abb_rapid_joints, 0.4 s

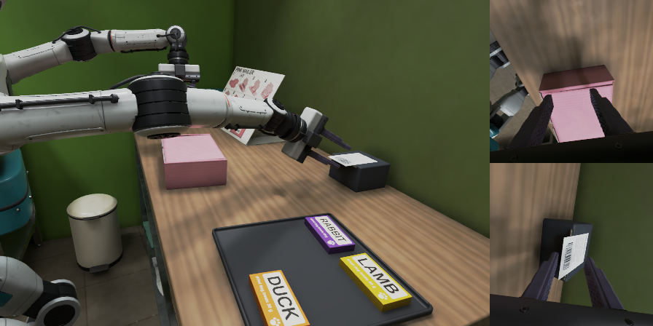R joints 99 28 -116 51 -126 34 -23, 837 -349 92, 86 -20 -47, 46 -10 88, 46. L joints 111 15 -107 47 -47 92 102, 572 85 132, -12 -34 -93, 94 -33 0, 65. Torso joints 266. Base. Camera 168 -803 358, 56 74 -37, 81 -59 5
T_ROB_R: MoveAbsJ [99.1,28.4,-116.0,50.9,-126.2,34.1,-22.7], vmax, fine, tool0;
T_ROB_R: g_MoveTo 46.3;
T_ROB_L: MoveAbsJ [111.3,15.5,-107.1,47.5,-47.0,91.6,101.9], vmax, fine, tool0;
T_ROB_L: g_MoveTo 64.8;
Set_torso [265.7];
Set_base [0.0,0.0,0.0];

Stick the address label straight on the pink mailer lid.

T_ROB_R: MoveAbsJ [98.5,27.7,-115.9,49.3,-125.7,33.4,-23.4], vmax, fine, tool0;
T_ROB_R: g_MoveTo 6.3;
T_ROB_L: g_MoveTo 24.8;
Set_base [-0.1,0.0,0.0];
